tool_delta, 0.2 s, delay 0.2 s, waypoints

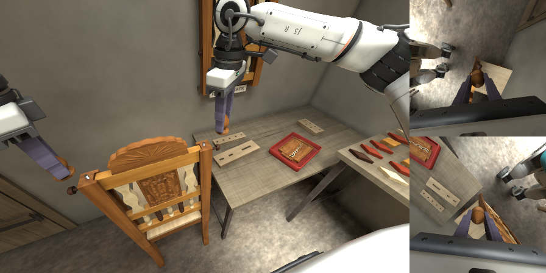R 54 270 365, 1 100 0, -49 1 -87, 35. L -339 282 212, 0 100 0, -76 0 65, 35. Base. Head -20 41. Camera 694, 0 66 75, 100 0 0

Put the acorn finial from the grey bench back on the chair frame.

R460542517500499488490 L472486509500500500489 B500500500 E502500
